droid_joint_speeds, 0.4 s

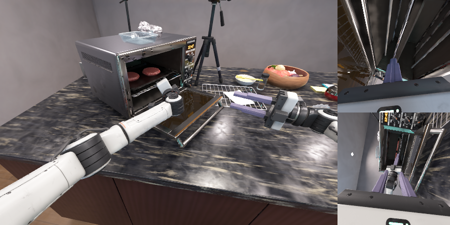R joints 65 43 -66 57 -15 59 -6, 657 -158 190, 35 94 0, 0 0 -100, 40. L joints 65 2 -61 48 155 59 -159, 822 149 155, 93 34 -14, -4 48 87, 0. Torso joints 400. Camera 156 14 474, 79 13 -59, 16 -99 0

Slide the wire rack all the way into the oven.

[0.00, 0.00, 0.00, 0.00, 0.00, 0.00, 0.00, 0.69, 0.04, 0.03, 0.03, -0.16, 0.01, -0.18, 0.01, 1.00, 0.000]
